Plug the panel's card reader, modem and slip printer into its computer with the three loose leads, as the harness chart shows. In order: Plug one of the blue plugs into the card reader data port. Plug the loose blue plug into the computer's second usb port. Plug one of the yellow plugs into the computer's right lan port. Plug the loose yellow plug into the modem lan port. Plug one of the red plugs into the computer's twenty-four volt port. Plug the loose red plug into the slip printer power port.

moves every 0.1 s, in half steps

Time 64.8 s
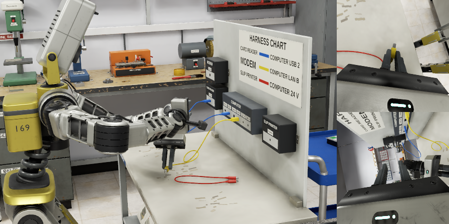C514 R516606671529500596500600500031e462595557 L495664678487579440402500521012e443643746

hold
hold
L502472499500492494500
L506446504500484487500
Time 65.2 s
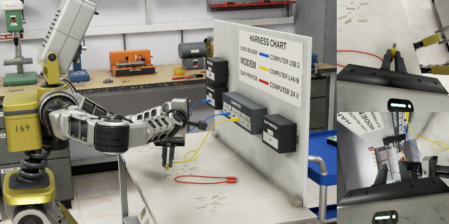C514 R516606671529500596500600500031e462595557 L495660678492579439401503517012e443643747

L508438516500478483500
L510444528499474479500
L512450540500472477500
L513454546501472478500
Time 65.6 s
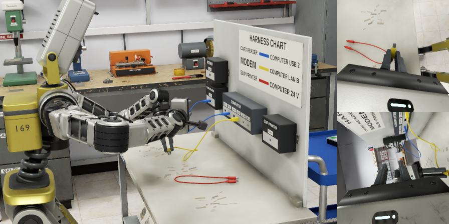C514 R516606671529500596500600500031e462595557 L497648685517578440402519497012e440642754

L514458550503472478500
L515462554503470478500
L513464555505472479500
L514462557507472478500
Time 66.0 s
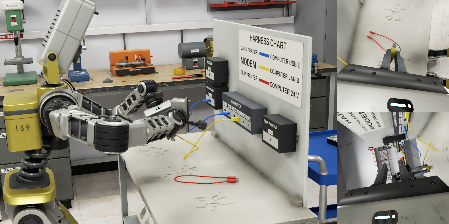C514 R516606671529500596500600500031e462595557 L500639697542575449409535477012e435641762

L515462558507472478500
L513464559507470478500
L511466560510470480500
L512466562512472481500e488492519
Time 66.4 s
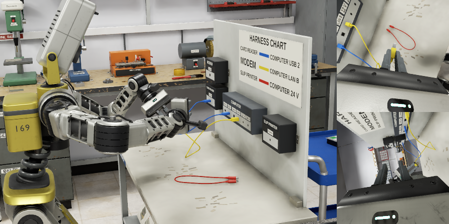C514 R516606671529500596500600500031e462595557 L503631710564569466424551461012e431640769

L512464562512472481500
L512466562512470481500
L510464562515470482500
L508464563515472484500
